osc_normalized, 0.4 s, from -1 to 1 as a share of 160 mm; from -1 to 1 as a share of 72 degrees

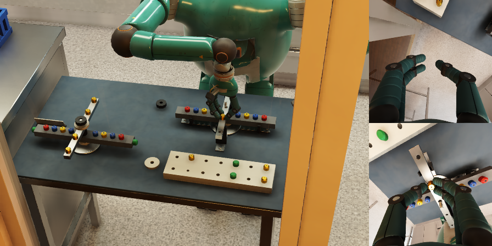R 452 19 101, 0 0 -100, -38 -93 0, 10, tips 0 -15 146, 12 12 147, -12 13 147. L 555 296 154, 4 0 -100, -94 -34 -3, 19, tips 0 19 145, 12 -17 147, -12 -17 146. Base. Camera 1830 212 1303, -73 -17 -66, -19 98 -4

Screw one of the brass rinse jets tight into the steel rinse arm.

[-0.003, -0.002, 0.000, 0.000, 0.002, 0.025, 1.00, 0.000, 0.035, -0.019, 0.000, -0.015, -0.013, 0.000, -0.037, -0.013, 0.000, 0.000, 0.000, 0.000, 0.000, 0.000, 0.70, 0.000, 0.000, 0.000, 0.000, 0.000, 0.000, 0.000, 0.000, 0.000, 0.000, 0.000, 0.000]
